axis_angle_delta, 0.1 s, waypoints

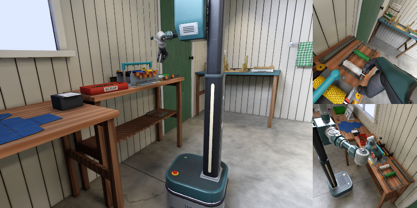R 458 -360 1002, 28 12 -95, -1 -99 -13, 45, tips 16 17 124, 24 77 125, 7 77 126, -10 40 66, -21 39 59. Base. Camera -290 1073 1015, 47 -84 -25, -88 -48 -4

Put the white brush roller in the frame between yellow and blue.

position: 0.7 -4.7 -2.7; rotation: 0.26 -0.22 -0.94 6.2; gripper: 4.5; thumb: 0.0 0.0 0.0; index: 0.0 0.0 0.0; middle: 0.0 0.0 0.0; ring: 0.0 0.0 0.0; little: 0.0 0.0 0.0
base: 0.0 0.0 0.0
